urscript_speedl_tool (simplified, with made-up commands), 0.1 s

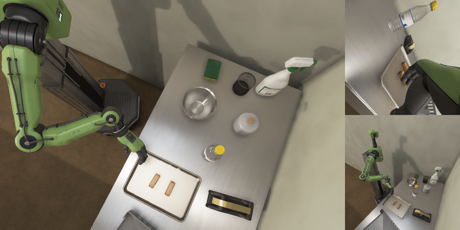R -158 961 73, -13 83 -54, 91 -13 -41, 67, tips 15 6 124, 21 87 126, 4 88 125, -12 88 122. Camera 1024, 1 97 26, 100 -1 0

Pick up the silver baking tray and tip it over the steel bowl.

speedl(in_tool([0.022, 0.016, 0.029, -0.09, 0.04, -0.15]), a=5)
rq_move(76)
set_thumb([0.000, 0.000, 0.000])
set_index([0.000, 0.000, 0.000])
set_middle([0.000, 0.000, 0.000])
set_ring([0.000, 0.000, 0.000])
